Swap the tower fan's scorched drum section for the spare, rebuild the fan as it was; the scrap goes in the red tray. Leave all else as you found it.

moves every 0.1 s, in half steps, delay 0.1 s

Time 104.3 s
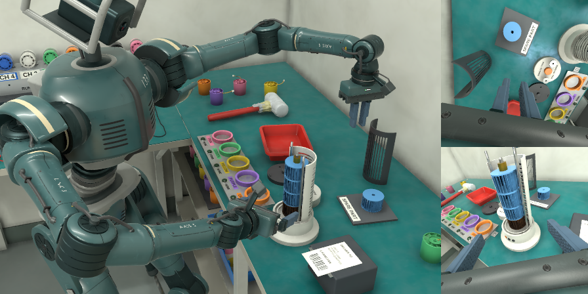C530 R529679483553534577583500444110e443632399 L587656538500600500404500473018e532610590

L422476422
L422476422e504482483
L422478422e506480477
L426484424e508482471
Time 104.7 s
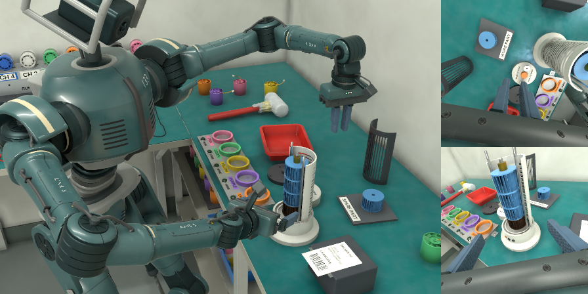C530 R529679483553534577583500444110e443632399 L570651522500600500404500473018e533606587

L430490430
L446502448
L463510465
L483510483
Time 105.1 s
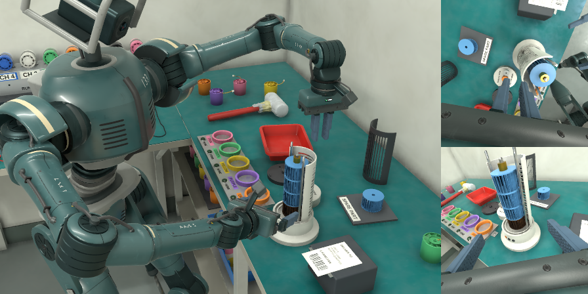C530 R529679483553534577583500444110e443632399 L557650509500600500404500473018e535605581

hold
L500500500
hold
L500502500
L500516500
